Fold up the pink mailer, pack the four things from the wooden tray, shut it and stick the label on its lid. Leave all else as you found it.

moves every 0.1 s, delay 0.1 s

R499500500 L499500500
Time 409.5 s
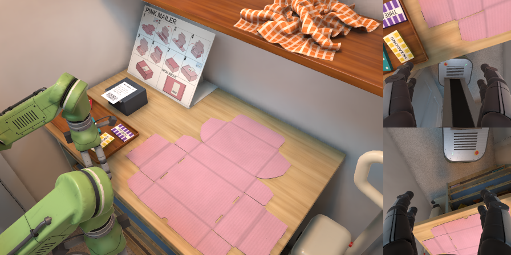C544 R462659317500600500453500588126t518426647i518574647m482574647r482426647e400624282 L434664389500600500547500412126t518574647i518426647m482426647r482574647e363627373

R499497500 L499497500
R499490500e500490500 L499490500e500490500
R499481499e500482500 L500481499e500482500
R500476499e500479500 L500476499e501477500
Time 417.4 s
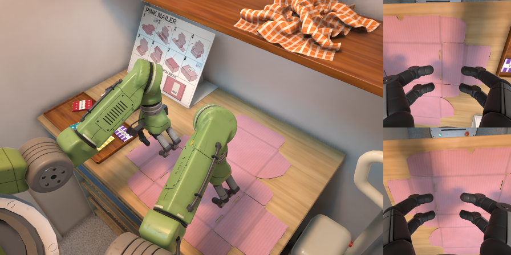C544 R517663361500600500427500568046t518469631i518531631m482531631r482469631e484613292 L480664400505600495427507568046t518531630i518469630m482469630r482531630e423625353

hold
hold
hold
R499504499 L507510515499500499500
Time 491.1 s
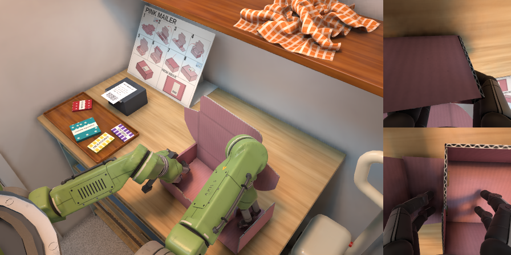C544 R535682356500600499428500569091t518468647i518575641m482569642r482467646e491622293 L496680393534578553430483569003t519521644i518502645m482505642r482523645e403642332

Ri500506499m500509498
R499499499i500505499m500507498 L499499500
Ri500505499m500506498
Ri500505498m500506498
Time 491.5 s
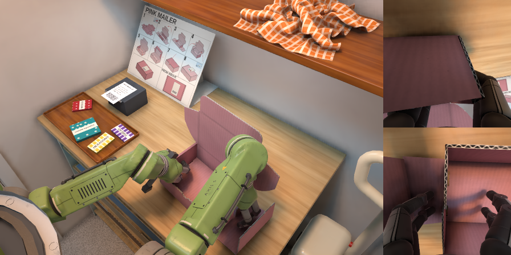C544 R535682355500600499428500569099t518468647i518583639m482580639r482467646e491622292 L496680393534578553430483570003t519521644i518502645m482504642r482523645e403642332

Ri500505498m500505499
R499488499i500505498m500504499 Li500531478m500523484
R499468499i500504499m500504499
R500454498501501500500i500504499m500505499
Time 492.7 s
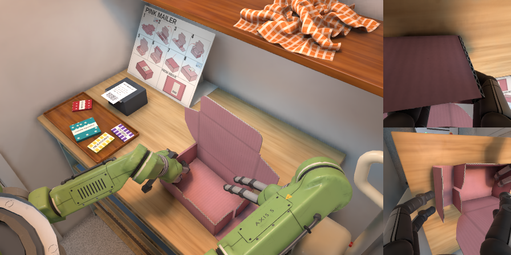C544 R547664339473593527436462567115t518469646i518601631m482600631r482467646e499618281 L496680393534578553430483570003t519521644i518502645m482504642r482523645e403642332

R498544500m500504497
R496538503500501499500t500501499
R495529503i500503497e496507500 Li500530480m500522485
R494519505t500501499
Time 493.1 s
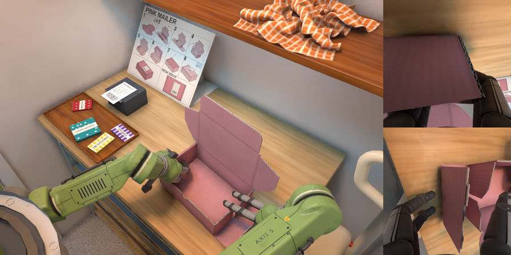C544 R546680340473593527437462568114t518471645i518601631m482604628r482467646e498624281 L496680393534578553430483570003t519521644i518502645m482504642r482523645e403642332

R492509507
R492501507
R493497506r500499501
R494492506501500500500
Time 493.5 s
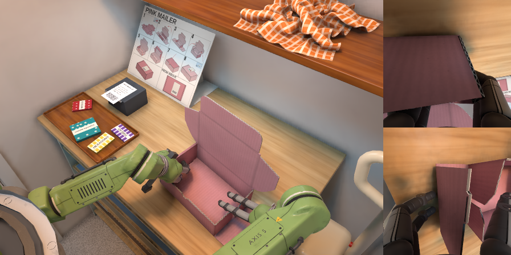C544 R543682343474593527437463568115t518471645i518603629m482604628r482467646e496625281 L496680393534578553430483570003t519521644i518502646m482504642r482523645e403642332

R495486505501500501500t500501500
R494483505502500502500t500505498
R493482506504500504500t500507497 Li500529481r500462478
R491482508506500505500
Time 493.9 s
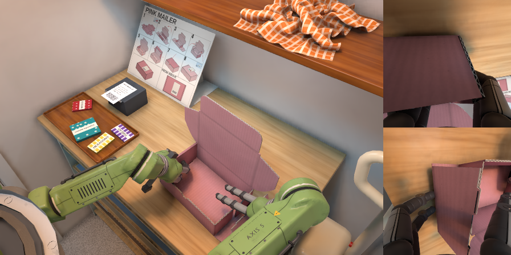C544 R541676345471591530438459566115t518472644i518603629m482604628r482467647e496624282 L496680393534578553430483570003t519521644i518502646m482504642r482523645e403642332

R490482509507500506500
R489485510506500506500
R489489511506500506500e502505502 Le500500500
R489492512505500505500e502514503 Le501499500
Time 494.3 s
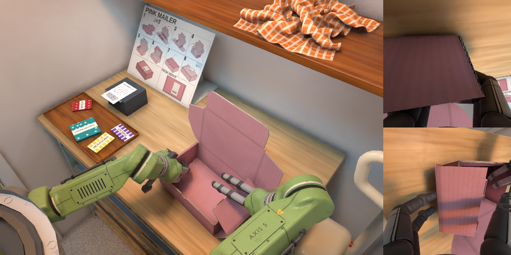C544 R536669350464585538442448562112t518474642i518603629m482604628r482467647e496624282 L496680393534578553430483570003t519521644i518502646m482504642r482523645e403641332

R489495511504500504500e502520503 Le501498500
R490497509503500503500 Lm501521486
R491498508
R493499506
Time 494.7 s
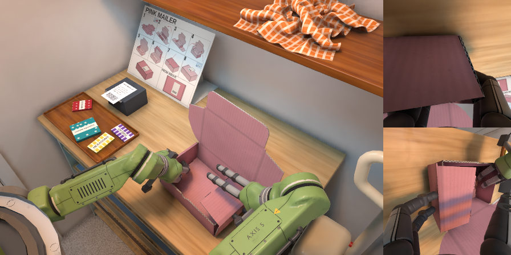C544 R532668354460582541444443560111t518476642i518603629m482604628r482467647e496629283 L496680393534578553430483570003t519521644i518502646m482504642r482523645e403641332

R496500502 Lt500477488i501528482r501462477
hold
Re500509500 Le501504500
hold
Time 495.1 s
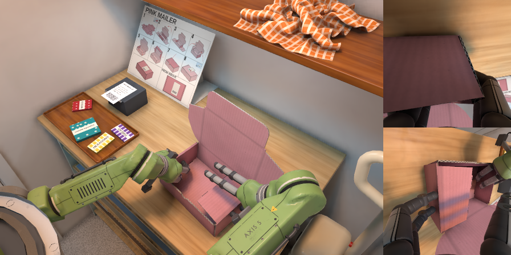C544 R532668355460582541444443560111t518475642i518603629m482604628r482467647e496630283 L496680393534578553430483570003t519521644i518502646m482504642r482523645e403642332

hold
L499500499
Ri500496504m500494506
Ri500488510m500486512
hold
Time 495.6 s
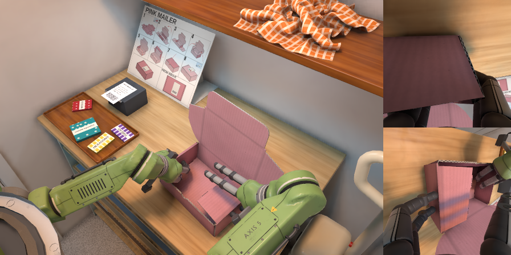C544 R532668355460582541444443560109t518476642i518601631m482601631r482467647e496630283 L496680393534578553430483570003t519521644i518502646m482504642r482523645e403642332

Ri500486510m500485510
Ri500484509m500484509
Ri500484509m500484508 Li501527483m501521487r501462477
Ri500483508m500483508
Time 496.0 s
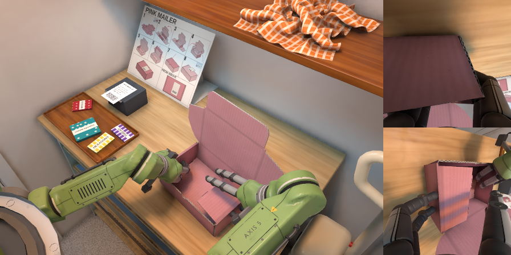C544 R532668355460582541444443560090t518476642i518582644m482581644r482467647e496630283 L496680393534578553430483570003t519521644i518502646m482504642r482523645e403642332

Ri500483507m500483507
Ri500483506m500483506
Ri500482505m500482505
Ri500482504m500482504
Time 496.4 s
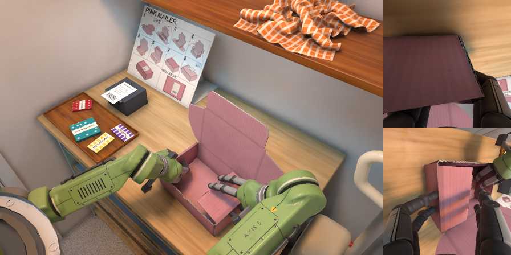C544 R532668355460582541444443560070t518476642i518562652m482561652r482467647e496630283 L496680393534578553430483570003t519521644i518502646m482504643r482523645e403642332

Ri500482503m500482503
Ri500482502m500482502
Ri500482501m500482501
Ri500483500m500484500 Li501527484m501521487r501461476
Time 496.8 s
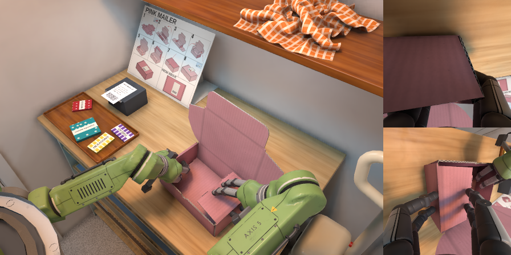C544 R532668355460582541444443560048t518476642i518541656m482540656r482467647e496630283 L496680393534578553430483570003t519521644i518502646m482504643r482523645e403642332

R498501501497500497500i500487499m500488499
R496502503492500492500i500491499m500491499
R495502504487500488500i500494499m500493499
R495503504485500485500i500494498m500493498e493499512 Le501499500
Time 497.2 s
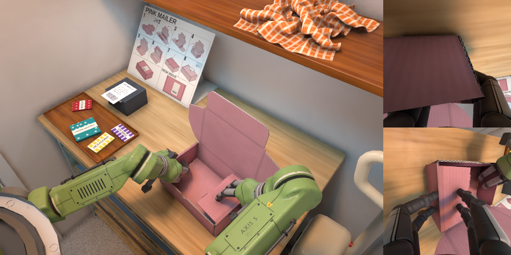C544 R531668355467588534440452564034t518476642i518526655m482526655r482467647e495629285 L496680393534578553430483570003t519521644i518501646m482504643r482523645e403642332

R494505504484501483500
R494506504486501481500i500495498
R495508502489501479500i500494498m500496498
R495510501492502477500i500493498m500495498
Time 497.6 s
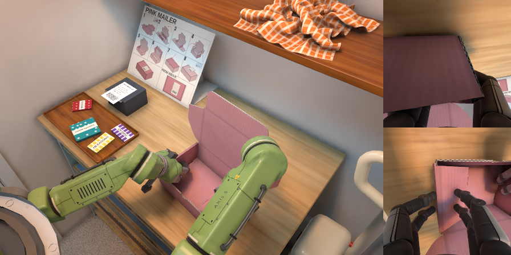C544 R530671356492599514432484571031t518473642i518521653m482521654r482467647e489630288 L496680393534578553430483570003t519521644i518501646m482504643r482523645e403642332

R496512500498501478500i500492497m500495498
R497512499504500480500i500491497m500495498
R497512498509500483500i500492497m500495498
R498511498511500486500
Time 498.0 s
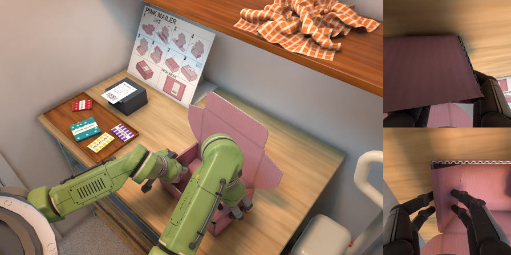C544 R530674356522597514431505572024t518473643i518513650m482514651r482467647e480636281 L496680393534578553430483570003t519521644i518501646m482504643r482522645e403642332

R498511498512500487500 Lt499477488i501526484m501521487r501461476
R498510498513499488500
R498509498513499489500
R499508498514499489500
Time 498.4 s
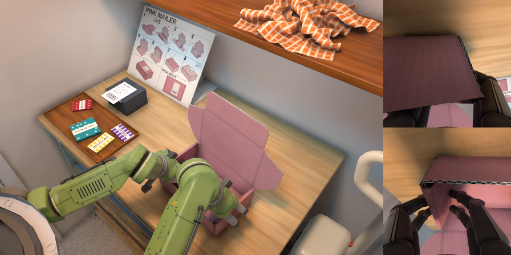C544 R530678356538587530431504573022t518473643i518511649m482512650r482467647e473640268 L496680393534578553430483570003t518521644i518501646m482504643r482522645e403642332

R499507498511500491500
R499504499506500496500
hold
hold
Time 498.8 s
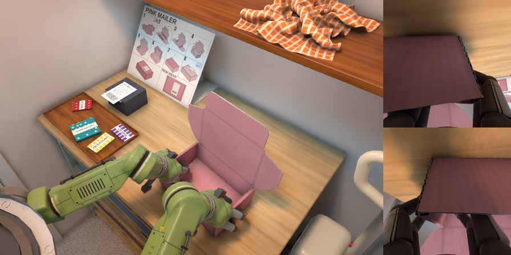C544 R530679356545579541431502573023t518472643i518511649m482512650r482467647e470641261 L496680393534578553430483570003t518521644i518501646m482504643r482522645e403642332

R501503499t500494504i500493498m500492497r500503500
R502503498501500500500r500506500
R503503497
R503502496500500500500t500499500i500494497m500496498r500501499
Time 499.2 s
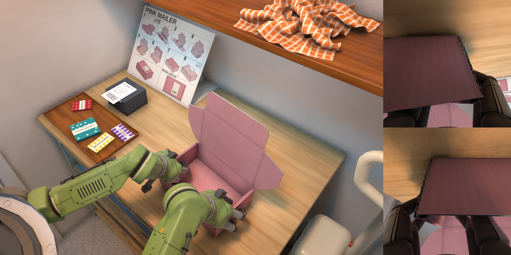C544 R530679356545579542431501573027t518467646i518510649m482506648r482469647e470641261 L496680393534578553430484570003t518520644i518501646m482503643r482522645e403642332

R502503497497500497500t500512497i500478489m500483491r500516495
R501503498493500494500t500523493i500464478m500470480r500531488
R501503498491500492500t500529489i500455468m500463471r500542480
R501503498491500492500t500525491m500466473
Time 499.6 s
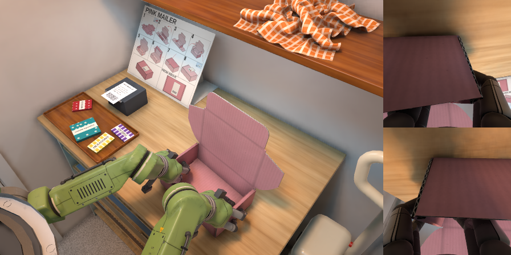C544 R531680356549579537432508573019t518473645i518509647m482499645r482471646e471641263 L496680392534578553430484570003t518520644i518501646m482503643r482522645e403642332

R500502498494500494500i500462473m500469476r500542480
Rt500518493i500475483m500475481r500537483
R499500499
Rr500539480
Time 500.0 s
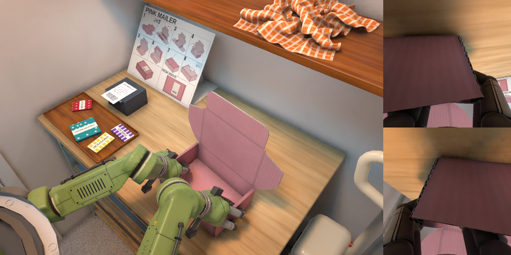C544 R531681356554578532433517572002t518479644i518497643m482493642r482475645e471641264 L496680392534578553430484570003t518520644i518501646m482503643r482522645e403642332

hold
Rt500514494i500480487m500480486r500531487 Lt500482492i500521489m500516491r500469484
Rt500505498i500492496m500493496r500511497 Lt500494498i500508497m500506497r500489496
Rt500499500i500499500m500500499r500499500 Lt500501500i500499500m500499500r500501500
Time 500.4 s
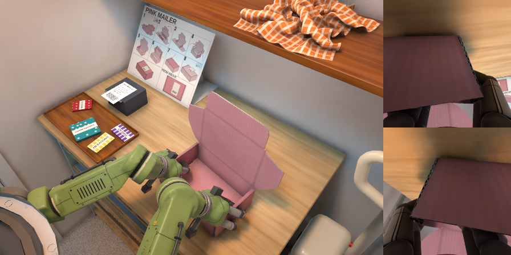C544 R531681356554578532433517572003t518479644i518498643m482494642r482475646e471641264 L496680393534578553430484570003t518521644i518501647m482503643r482522645e403642332

Rt500499500i500501500m500501500r500499500 Lt500501500r500501500
Rt500499500i500501500m500501500r500499500 Lt500501500i500499500m500499500r500501500
Rt500498500i500502500m500502500r500499500 Lt500502500i500499500m500499500r500501500
Rt500494500i500507500m500508500r500495500 Lt500506500i500493499m500492500r500505500
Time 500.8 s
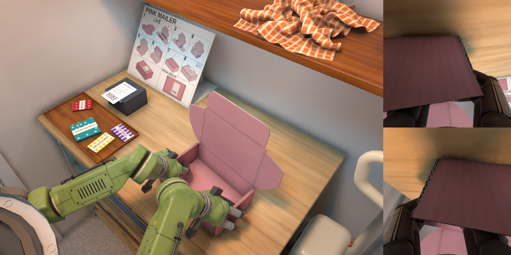C544 R531681356554578532433517572008t518476644i518501644m482496643r482472646e471641264 L496680393534578553430483570008t518523645i518498647m482501644r482525645e403642332

Rt500489501i500521501m500522502r500491500 Lt500512501i500481499m500478501r500511501
Rt500492502i500530502m500526504r500493501 Li500475498m500474502
Rt500496502i500522502m500524503r500498500 Lt501505501i500477500m500478502r500506501
R500496499500500502500t500501501i500511501m500515502r500502500 L499497500498500501500t501499501i500484500r500500501
